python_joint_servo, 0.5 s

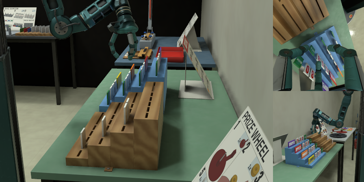R joints 2 7 117 -41 -108 -121, 410 -82 242, 1 0 -100, -18 98 0, 61, tips 0 -39 153, 33 19 152, -33 19 153. Torso joints 844. Base. Camera 143 -1437 519, 21 93 -30, 97 -22 -1
arm.servo_j([0.040, 0.128, 2.037, -0.717, -1.880, -2.112])
arm.gripper.move(0.061)
arm.move_thumb(0.000, -0.039, 0.153)
arm.move_index(0.033, 0.019, 0.152)
arm.move_middle(-0.033, 0.019, 0.153)
torso.move(0.844)
base.move(0.000, 0.000, 0.000)

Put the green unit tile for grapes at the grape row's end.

arm.servo_j([-0.059, -0.182, 2.329, -0.745, -1.928, -2.039])
arm.move_thumb(0.000, -0.038, 0.153)
arm.move_index(0.034, 0.019, 0.152)
